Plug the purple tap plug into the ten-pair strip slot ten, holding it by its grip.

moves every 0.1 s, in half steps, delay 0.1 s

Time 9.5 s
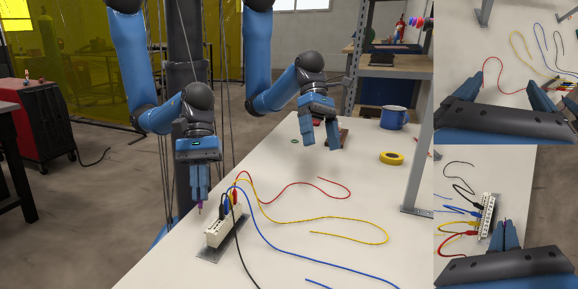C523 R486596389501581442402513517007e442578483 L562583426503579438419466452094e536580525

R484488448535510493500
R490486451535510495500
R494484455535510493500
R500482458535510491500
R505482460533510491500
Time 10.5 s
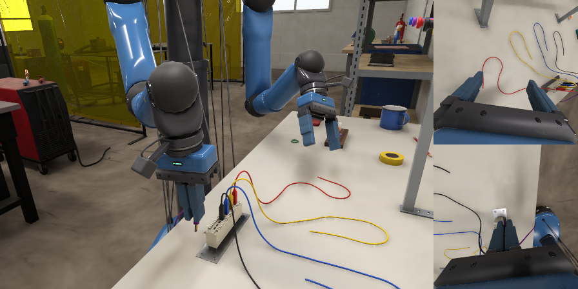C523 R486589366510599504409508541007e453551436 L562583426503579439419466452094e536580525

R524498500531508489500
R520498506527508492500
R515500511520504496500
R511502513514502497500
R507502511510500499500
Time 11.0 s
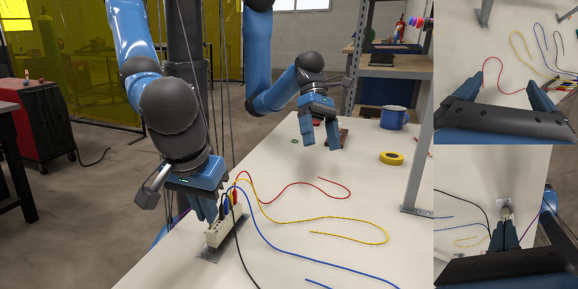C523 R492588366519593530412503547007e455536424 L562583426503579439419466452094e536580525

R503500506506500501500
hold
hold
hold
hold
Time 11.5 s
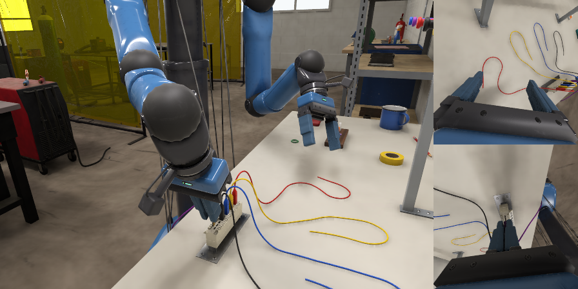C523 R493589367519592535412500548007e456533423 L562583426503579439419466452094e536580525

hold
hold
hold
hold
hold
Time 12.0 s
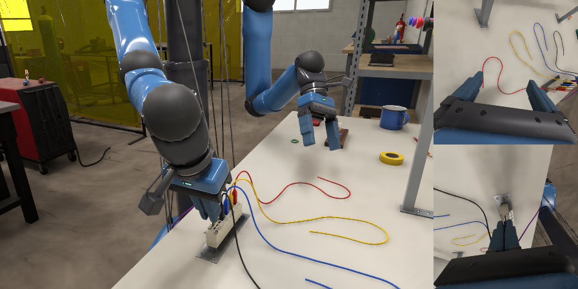C523 R493589367519592535412500548007e456533423 L562583426503579439419466452094e536580525

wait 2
R502502502
R504504502502500500500
R502504502
R500504500
R500506500
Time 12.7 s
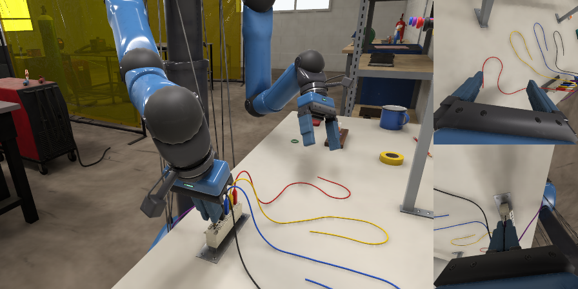C523 R493590368519591536412500548007e456532422 L562583426503579439419466452094e536580525

R500506500
R500506500
R500508500
hold
hold
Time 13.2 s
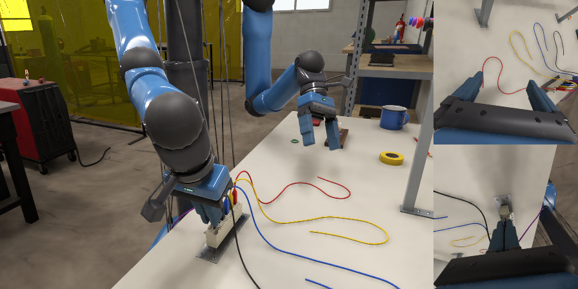C523 R493591367519591536412500548007e456532422 L562583426503579438419466452094e536580525

R500502500
hold
hold
R500508500
R500514500
R500516500
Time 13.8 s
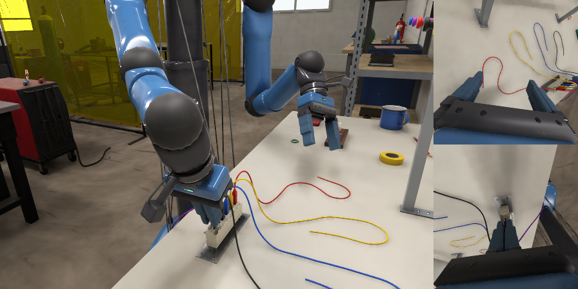C523 R493592367519591536412500548007e456531422 L562583426503579438419466452094e536580525

R500518500
R500520500
R500518500
R500516500
hold
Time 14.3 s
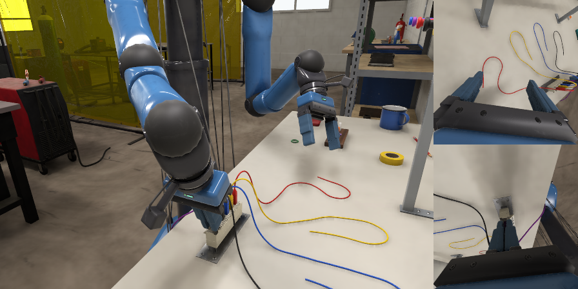C523 R493594368520591536412500547007e456530421 L562582427503579438419466452094e536580525

R500510500
R500504500
R500500500
R500498500
hold
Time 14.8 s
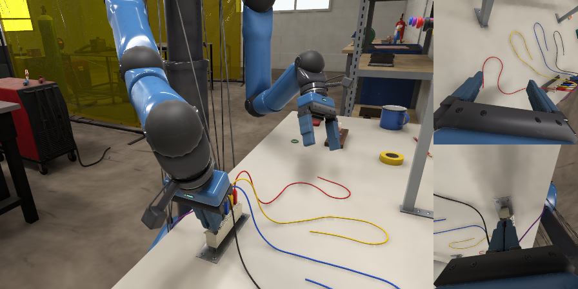C523 R493594368519591536412500548007e456532422 L562583426503579439419466452094e536580525

R500496500
hold
hold
R500498500500500500512
hold
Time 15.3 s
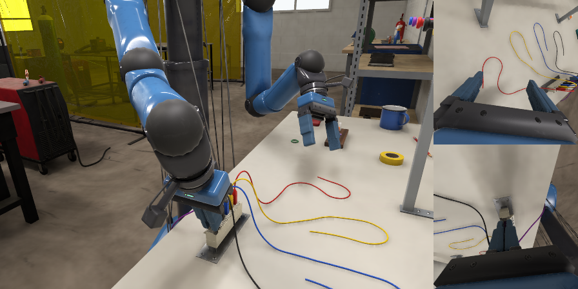C523 R493594368519591536412500548007e456532422 L562583426503579439419466452094e536580525

R498488496
R495476490
R490462479494498503500
R485454469487498507531
R479452462481500510500
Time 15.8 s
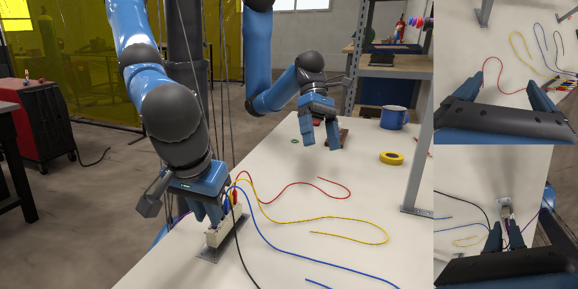C523 R491586363516594531412500547033e456529421 L562583426503579439419466452094e536580525

R475452460477500512500
R479458464479500510500
R484468473483500509500
R491482485
R496496498498500502500
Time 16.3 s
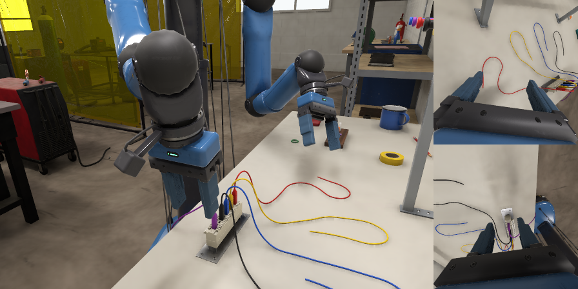C523 R486576355509598515412501547050e456529421 L562583426503579439419466452094e536580525

R498500500
hold
hold
hold
hold
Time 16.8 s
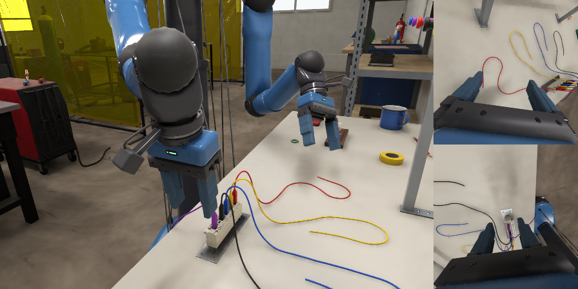C523 R486576354508598515412500547050e456529421 L562583426503579439419466452094e536580525

hold
hold
hold
hold
hold
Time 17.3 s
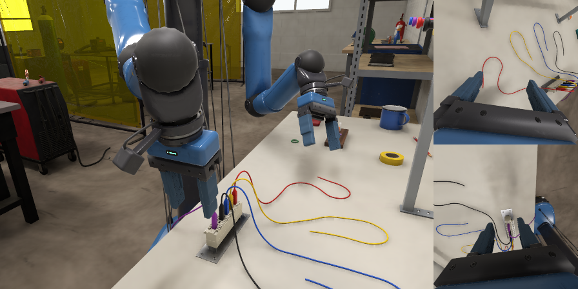C523 R486576354508598515412500547050e456529421 L562583426503579439419466452094e536580525

done
